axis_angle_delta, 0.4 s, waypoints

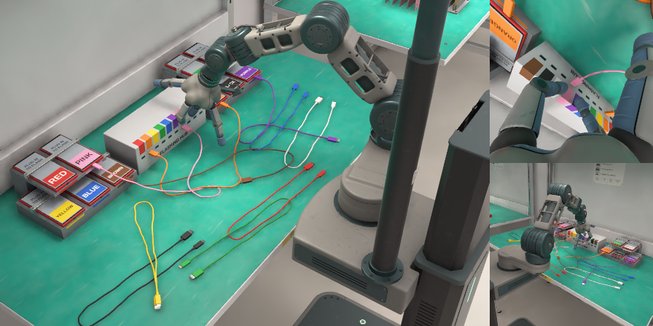R 640 -43 96, 45 5 -89, -3 100 4, 24, tips 0 -22 158, 123 0 138, 0 21 157, -124 0 138. Base. Camera -368 1107 1201, 44 -63 -64, -82 -58 0

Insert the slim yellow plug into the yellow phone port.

position: -2.9 0.0 1.9; rotation: -0.15 0.99 -0.06 16.6; gripper: 2.5; thumb: 0.0 0.0 0.0; index: 0.0 0.0 0.0; middle: 0.0 0.1 0.0; ring: 0.0 0.0 0.0
base: 0.0 0.0 0.0
